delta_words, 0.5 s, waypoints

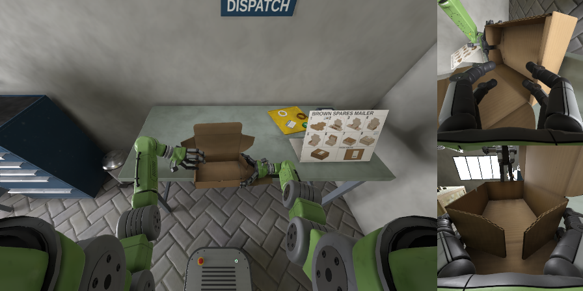R 111 696 413, -100 7 2, 2 0 100, 126, tips 18 -91 134, 18 90 137, -18 90 136, -18 -92 135. L -95 616 408, 82 57 5, -57 82 -1, 51, tips 19 34 147, 18 -33 146, -18 -32 146, -18 32 147. Base. Head 0 50. Camera 735, 0 77 64, 100 0 0

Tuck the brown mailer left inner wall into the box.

R up 1 near 1 tipaway 0t500499500i500495503m500496502r500508504 L down 21 near 3 tipnear 2 tipright 1 open 6t500506501m500500500r500520500 B500500500
